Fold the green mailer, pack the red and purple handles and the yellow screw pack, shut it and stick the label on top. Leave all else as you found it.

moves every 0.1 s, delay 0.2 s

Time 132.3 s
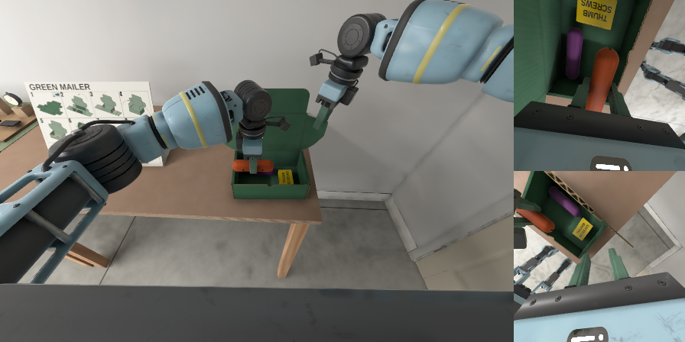C549 R547579368486599506559503581034e594523300 L500607351499600500499500400033e435557309

R510496519502483501500
R508500518502485501500
R506501515502489501500
R505501510502492501500
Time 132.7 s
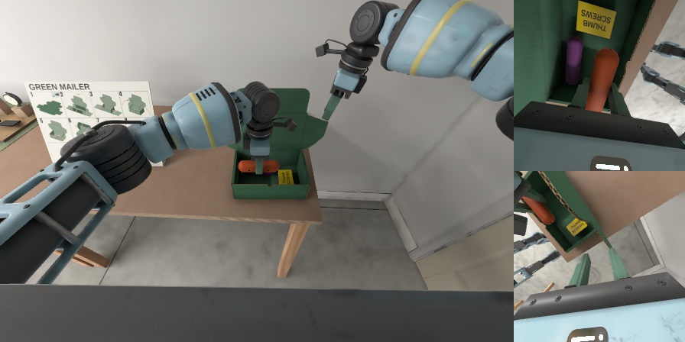C549 R552576376482598504536503593034e590526302 L503608351499600501499501400033e438557309

R503500505501496500500
hold
hold
hold
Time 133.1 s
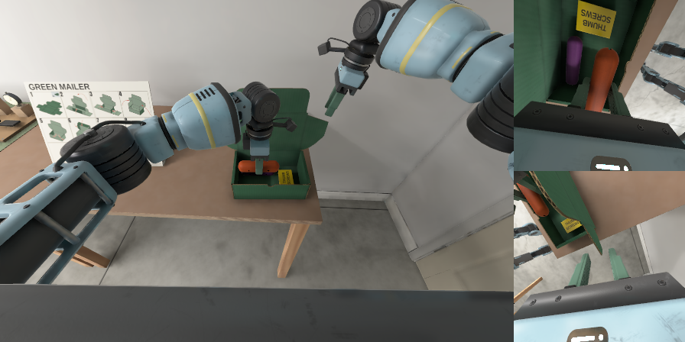C549 R555576380481598504524501597034e585529304 L503608351499600500499500400033e438557308

R500500500 L500507500
L500516499
L500526499
L500531500
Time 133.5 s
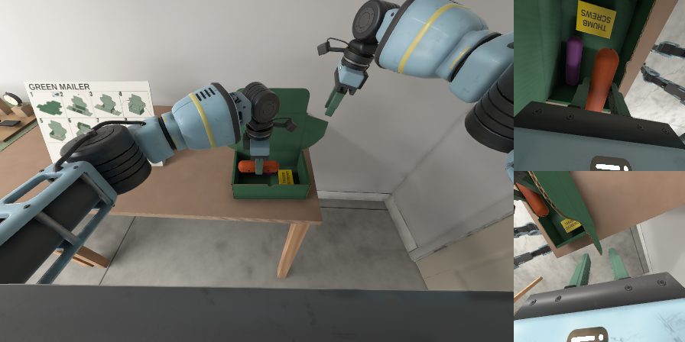C549 R554577380481598504524501597034e585528304 L503609351499600501499501400033e438558308

L500533500
L500530499500500499500
L500525499
L499519500
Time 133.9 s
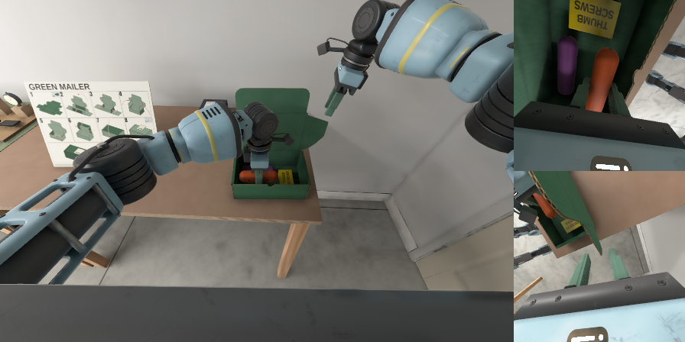C549 R554577380481598504524501597034e585528304 L503621351499600500499500400033e439564307

L500515500
L500513500500500500510
L500508500500500500509
hold
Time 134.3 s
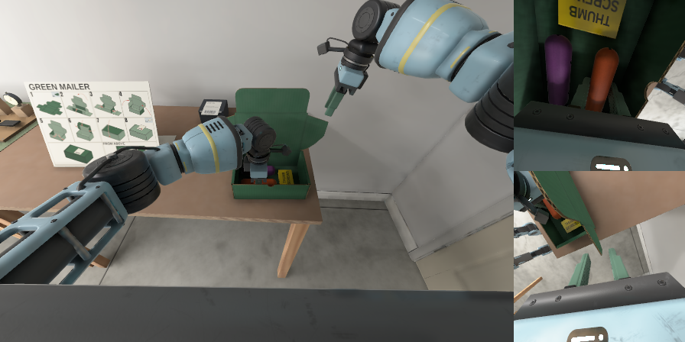C549 R554576380481598504524501597034e585528304 L503630351500600500499500400033e440569306

L500503500500500500500
hold
hold
hold
